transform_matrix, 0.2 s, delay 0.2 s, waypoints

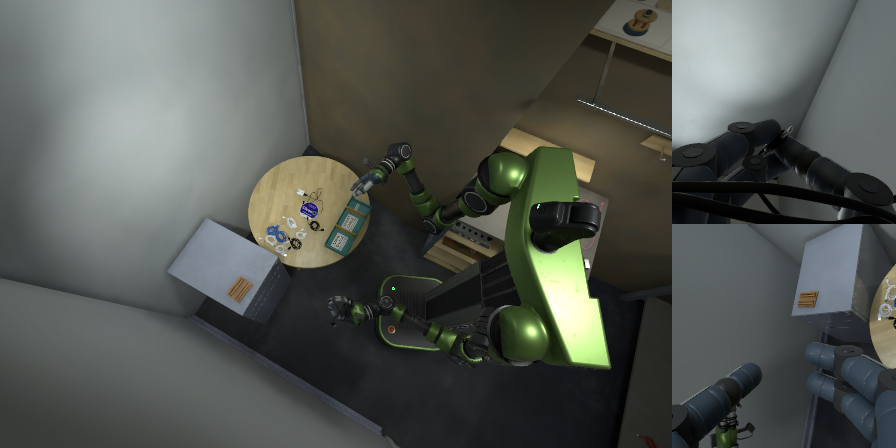R 494 -298 796, 70 46 -55, -1 -76 -65, 30, tips 0 -24 145, 12 23 146, -12 23 146. L 548 128 615, 95 -19 24, 24 95 -20, 0, tips 0 3 145, 12 -11 148, -12 -1 146. Base. Camera 523 303 1984, 3 -36 -93, -99 -10 1
right matrix: 0.719 -0.014 0.695 0.494 -0.462 -0.756 0.464 -0.298 0.519 -0.655 -0.550 0.796; gripper: 0.030; thumb: 0.000 -0.024 0.145; index: 0.012 0.023 0.146; middle: -0.012 0.023 0.146
left matrix: 0.195 0.237 0.952 0.548 -0.251 0.950 -0.185 0.128 -0.948 -0.202 0.244 0.615; gripper: 0.000; thumb: 0.000 0.003 0.145; index: 0.012 -0.011 0.148; middle: -0.012 -0.001 0.146
base: 0.000 0.000 0.000

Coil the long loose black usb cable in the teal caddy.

right matrix: 0.718 -0.018 0.696 0.495 -0.465 -0.756 0.460 -0.298 0.518 -0.654 -0.552 0.796
left matrix: 0.193 0.236 0.952 0.548 -0.251 0.950 -0.185 0.127 -0.949 -0.203 0.243 0.614; thumb: 0.000 -0.002 0.143; index: 0.012 -0.002 0.144; middle: -0.012 0.002 0.144
